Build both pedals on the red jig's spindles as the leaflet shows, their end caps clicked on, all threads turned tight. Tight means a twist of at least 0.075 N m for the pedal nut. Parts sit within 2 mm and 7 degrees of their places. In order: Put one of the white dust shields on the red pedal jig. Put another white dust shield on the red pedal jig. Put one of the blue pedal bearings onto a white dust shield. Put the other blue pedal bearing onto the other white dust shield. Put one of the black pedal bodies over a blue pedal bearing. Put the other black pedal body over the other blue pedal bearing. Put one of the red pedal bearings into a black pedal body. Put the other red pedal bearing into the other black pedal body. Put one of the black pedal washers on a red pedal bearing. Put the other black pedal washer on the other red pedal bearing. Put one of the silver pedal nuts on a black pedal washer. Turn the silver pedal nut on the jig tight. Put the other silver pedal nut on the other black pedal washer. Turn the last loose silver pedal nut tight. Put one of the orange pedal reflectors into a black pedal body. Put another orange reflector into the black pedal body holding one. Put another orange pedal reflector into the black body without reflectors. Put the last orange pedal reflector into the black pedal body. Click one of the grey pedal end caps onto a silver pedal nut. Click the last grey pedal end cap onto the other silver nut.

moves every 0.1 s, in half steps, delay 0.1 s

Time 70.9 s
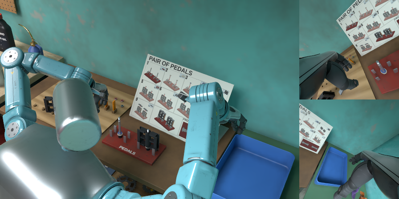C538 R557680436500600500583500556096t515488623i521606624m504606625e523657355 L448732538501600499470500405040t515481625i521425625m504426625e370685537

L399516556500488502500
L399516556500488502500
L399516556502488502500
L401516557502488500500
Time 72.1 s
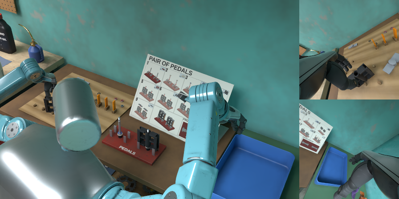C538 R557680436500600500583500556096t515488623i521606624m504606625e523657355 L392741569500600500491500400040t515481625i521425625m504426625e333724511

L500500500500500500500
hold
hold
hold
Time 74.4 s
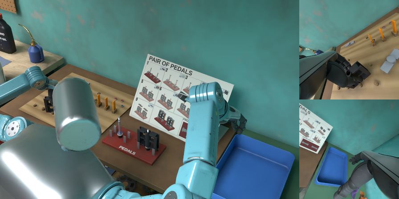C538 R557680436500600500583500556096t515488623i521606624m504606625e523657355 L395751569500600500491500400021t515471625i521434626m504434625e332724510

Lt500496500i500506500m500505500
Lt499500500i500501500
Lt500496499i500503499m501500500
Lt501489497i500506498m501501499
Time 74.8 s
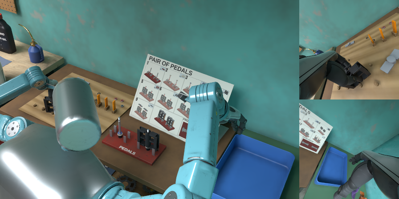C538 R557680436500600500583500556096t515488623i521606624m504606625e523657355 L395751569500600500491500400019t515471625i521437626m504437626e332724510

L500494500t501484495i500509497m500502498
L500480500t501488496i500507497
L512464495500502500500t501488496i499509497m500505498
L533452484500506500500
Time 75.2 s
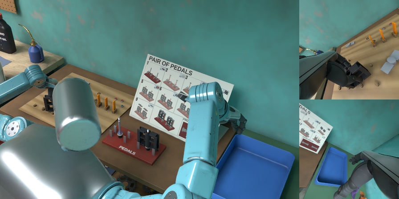C538 R557680436500600500583500556096t515488623i521606624m504606625e523657355 L396747569500600500490500400016t515468624i521438625m504436625e333723511

L558448471500510500500t501487497
L578454460500514500500t501486496i500510497m500505498
L591458453500516500500t502484495i500511497m500506498
L593460451500516500500
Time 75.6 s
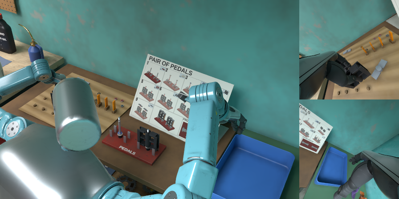C538 R557680436500600500583500556096t515488623i521606624m504606625e523657355 L411737562500600500481500402016t515468624i522438625m504437625e339713521

L593460451500516500500
L593460453498516500500
L593460453498516500500e570426542
L593460453500516498500e574422532
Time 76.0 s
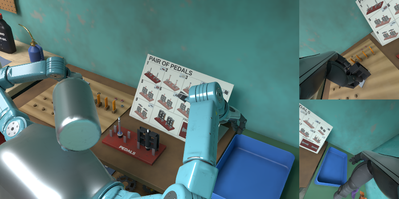C538 R557680436500600500583500556096t515488623i521606624m504606625e523657355 L431729552499600500470500405015t515468624i522438625m503437625e352699532

L593458451500514498500e577424526
L593460451500516500500e583428521
L593462453500516500500e585432513
L593460453500516498500
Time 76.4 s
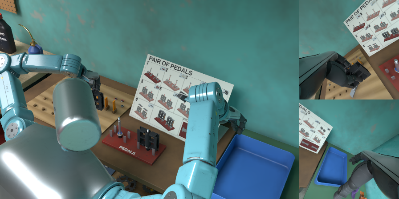C538 R557680436500600500583500556096t515488623i521606624m504606625e523657355 L450721542499600501459500409015t515468624i522438625m503437625e370683536

L593460451498516498500
L593460451498516500500
L576480462500514500500
L545516476
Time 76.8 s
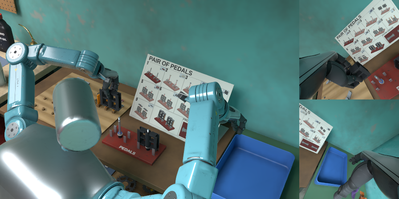C538 R558680436500600500583500556096t515488623i521606624m504606625e523657355 L469714532499600500450500413015t515468624i522438625m503437625e388674536

L517532491500504498500
L502520498
L500506500
L500500500
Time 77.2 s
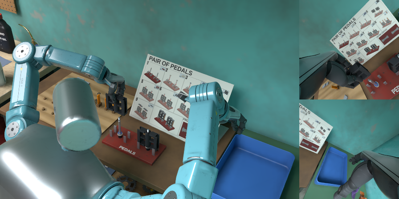C538 R557680436500600500583500556096t515488623i521606624m504606625e523657355 L471718531500600500448500414015t515468624i522438625m503437625e390675537

hold
hold
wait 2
L507502484500498500500e510486493
L512504471
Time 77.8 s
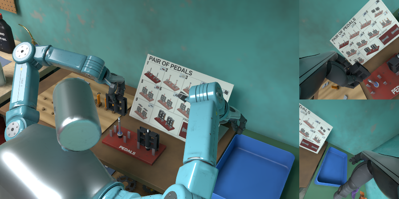C538 R557680436500600500583500556096t515488623i521606624m504606625e523657355 L471718530500600500449500414015t515468624i522438625m503437625e390674537

L512506467502498500500
L509508474
L505512486
L502516496
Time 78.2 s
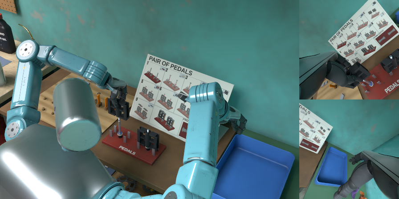C538 R557680436500600500583500556096t515488623i521606624m504606625e523657355 L473720525500600501450501414015t515468624i522438625m503437625e395672536

L500522500
L500530500
L500546500
L500560500
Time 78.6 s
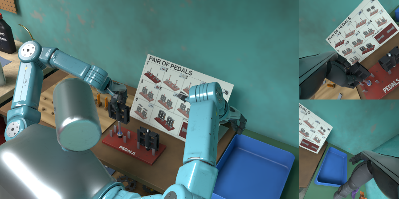C538 R557680436500600500583500556096t515488623i521606624m504606625e523657355 L474727525500600501450501414015t515468624i522438625m503437625e396675537

L500566500
L500562500e507520512
L500548500
L498534500
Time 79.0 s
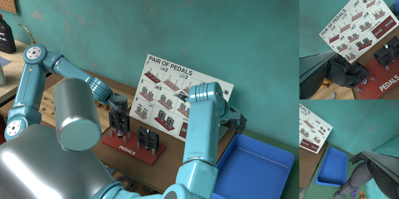C538 R557680436500600500583500556096t515488623i521606624m504606625e523657355 L474739525500600501450501414015t516468624i522438625m503437625e398679540

L500528500
L500524500
L500514500
hold
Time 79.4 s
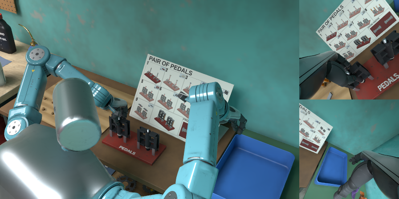C538 R557680436500600500583500556096t515488623i521606624m504606625e523657355 L474743525500600501450501414015t516468624i522438625m503437625e399681541

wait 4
Lt503485495i498511496m501506498
hold
hold
L498506498504500496500
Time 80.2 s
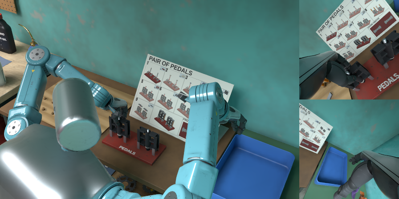C538 R557680436500600500583500556096t515488623i521606624m504606625e523657355 L474743525501600501450501414015t516468624i521439625m504437625e399681541

L498502498506500496500
L498502502496498502500
L502504504485498509500
L502504502492500506500
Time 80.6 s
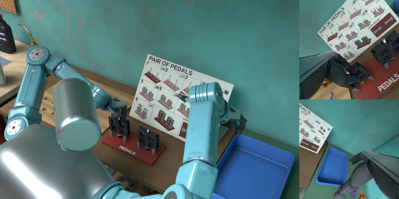C538 R557680436500600500583500556096t515488623i521606624m504606625e523657355 L474743525501600500450501413015t516468624i521438625m504437625e399682541

L498502498502500498500
L496498498502500492500
L498498500498500492500
L500498500504500502500e508490494
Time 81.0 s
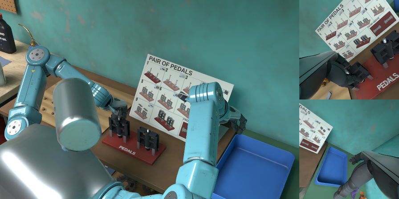C538 R558680436500600500583500556096t515488623i521606624m504606625e523657355 L473743525502600499450500414016t516468624i521438625m504437625e397683541

L502500498509500513500e529478490
L502500500506500508500
L500500502498500498500
L498502502496500494500
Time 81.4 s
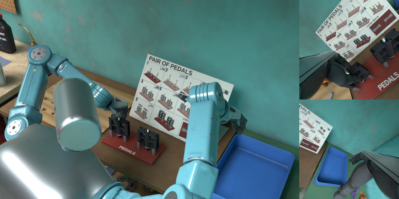C538 R558680436500600500583500556096t515488623i521606624m504606625e523657355 L474743525498600502450501414016t516468624i521438625m504437625e400681540

L500504500
L500504500
hold
hold
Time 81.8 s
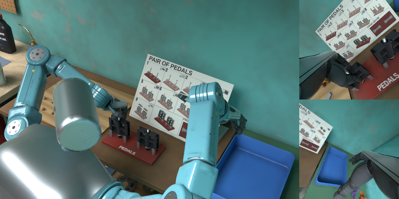C538 R557680436500600500583500556096t515488623i521606624m504606625e523657355 L474744525501600501450501414016t516468624i521438625m504437625e399681540

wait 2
L500502500t501492498i500505499m500503499
Lt501500500i500501500m500501500
Lt500501500i500499500m500499500
L500500500t500501500i500498500m500498500
L500486500t500502500i500498500m500497500
L500466500t500502500i500497500m500497500
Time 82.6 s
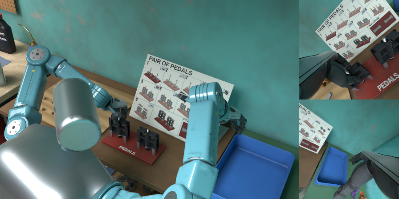C538 R557680436500600500583500556096t515488623i521606624m504606625e523657355 L474744525500600501450501414020t516471624i521436626m504435625e399681540

L500450500t500509500i500491500m500492500
L496444502t499511500i500489500m500491500
L481448511t499508500i500492500m500493500
L465454522
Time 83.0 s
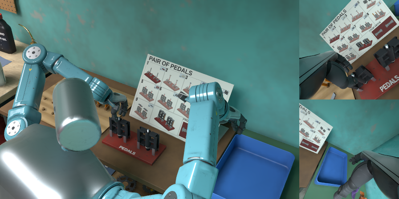C538 R558680436500600500583500556096t515488623i521606624m504606625e523657355 L473734525501600501450501414037t515479624i521427626m504427625e394678539

L459472526498500502500
L465490522e454506497
L479500513
hold
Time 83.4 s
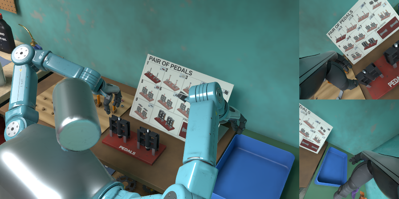C538 R557680436500600500583500556096t515488623i521606624m504606625e523657355 L465729530500600500450500414041t515481624i521425626m504425625e385679538

hold
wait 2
Li500499500m500501500
Lt500507501i499491501m501509497
Lt500518501i497480501m501522480
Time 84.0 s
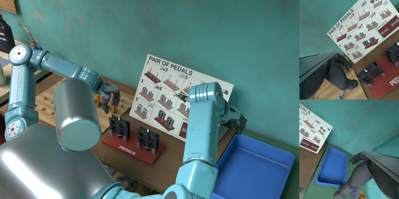C538 R557680436500600500583500556096t515488623i521606624m504606625e523657355 L465729530500600500450500414041t515481624i521425626m504426625e385679538

Lt500526500i495473499m502529460
Lt500525498i495478497m502521455
Lm501509470
Lm500501488
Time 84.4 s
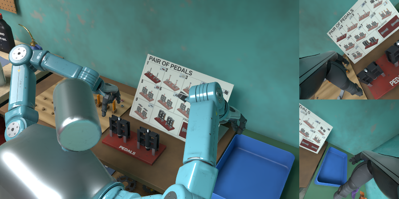C538 R557680436500600500583500556096t515488623i521606624m504606625e523657355 L465729530500600500450500414067t515508624i516397625m506456582e385679538

Lm500500496
hold
L503502514t500490501i500505501
L510510541t500485501i500511501
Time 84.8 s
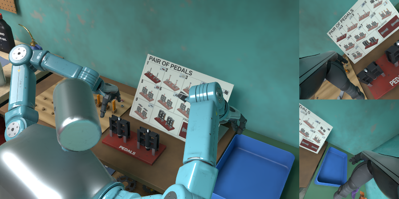C538 R557680436500600500583500556096t515488623i521606624m504606625e523657355 L465729530500600500450500414072t515512623i515395624m506456575e385679538

L516518567500502500500t500485499i500511501
L519522587500504500500t500489494i500512496
L523524595500506498500t500489487i500513488
L523524597500506498500t501489485i501514483e497526510
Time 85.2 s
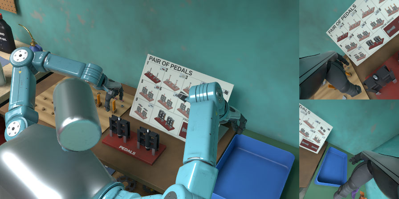C538 R557680436500600500583500556096t515488623i521606624m504606625e523657355 L468732545500600500448500415045t515494621i515411623m506456575e384685541

L521526599502506500500t501490487i501511486e506520508
L519526599502506500500t501488493i501510493e510520509
L513532599502506498500t501490497i501510498e512522509
L503536598500506498500t501495499i501505500
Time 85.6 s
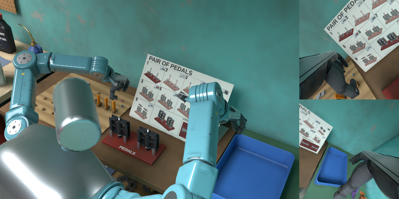C538 R557680436500600500583500556096t515488623i521606624m504606625e523657355 L472738565499600500444499417024t516480607i516426608m506456575e385690543

L493538598500508498500i500505500
L483540595502508498500i500502500
L479552583502508498500
L482570563t500497500
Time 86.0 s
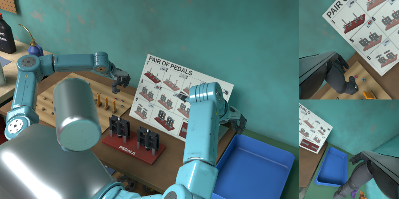C538 R557680436500600500583500556096t515488623i521606624m504606625e523657355 L470746585500600500440500420018t517477606i517432608m506456575e385696545

L490576537502504500500t500496499i501505498m500500499
L495568516t500499500i500501500m500500499
L500544504t500497499i501504499e504512502
L500520500t500500501i500498501m500500501
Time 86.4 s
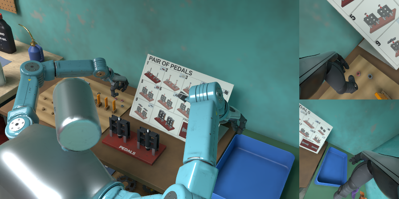C538 R558680436500600500583500556096t515488623i521606624m504606625e523657355 L468761592500600500438500422014t517474606i518434607m506456574e386702546

Lm500500501
hold
hold
hold
L508518498
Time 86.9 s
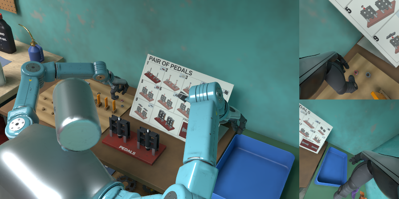C538 R557680436500600500583500556096t515488623i521606624m504606625e523657355 L468762592500600500438500422014t517474607i518433608m506456574e386702546

L514536497
L512542497
L506532498
L500518500
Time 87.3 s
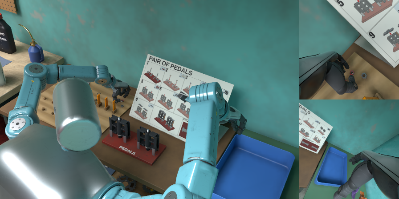C538 R558680436500600500583500556096t515488623i521606624m504606625e523657355 L470769592500600500438500422014t517474607i518433608m506456574e389705546

L500506500
hold
Li499500501
hold
Lt500495500i500504501
Li501505500
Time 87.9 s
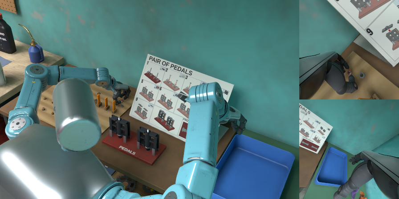C538 R557680436500600500583500556096t515488623i521606624m504606625e523657355 L471769592500600501438501422013t517473606i517433607m506456574e389705546

hold
Li500505500
Lt500498500i500504500
Li500504500
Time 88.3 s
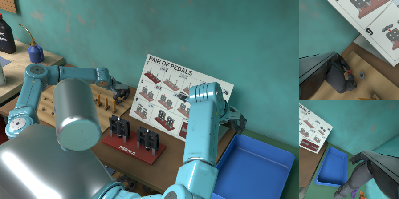C538 R557680436500600500583500556096t515488623i521606624m504606625e523657355 L471769592500600501438501422006t517469606i518439607m506456574e389705546

Lt501497500i501504500
Lt501501500i500500501
Lt500499499i500501499m500500498
Lt500498499i500502499m500500497
Lt500496499i500503499m500500497
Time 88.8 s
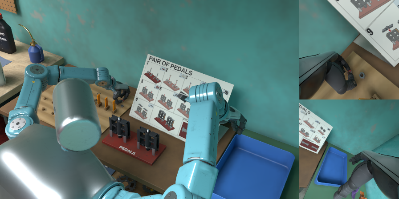C538 R557680436500600500583500556096t515488623i521606624m504606625e523657355 L471769592500600501438501422005t518468606i518441607m506456573e389705546

Lm500500497
Lm500500497
Lm500500497
Lm500500497
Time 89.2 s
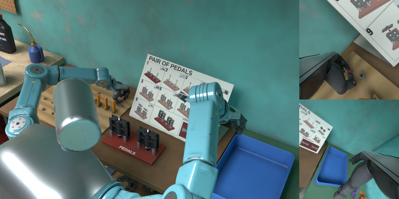C538 R557680436500600500583500556096t515488623i521606624m504606625e523657355 L471769592500600501438501422004t517467606i518441607m506456570e389705546

hold
Lm500500497
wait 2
L498492500i500504499m500499498
L498474500
